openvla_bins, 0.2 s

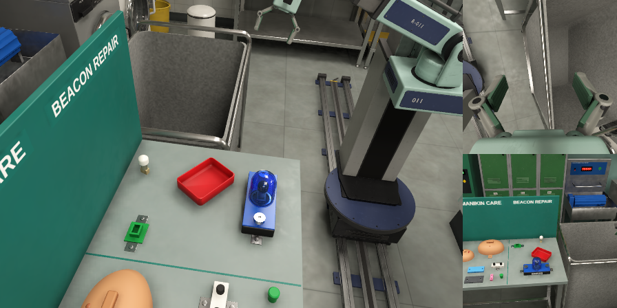R 125 -360 1068, -36 83 44, -93 -36 -8, 96. Camera 651, 6 -73 -68

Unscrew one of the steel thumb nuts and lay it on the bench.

123 150 104 116 129 135 255
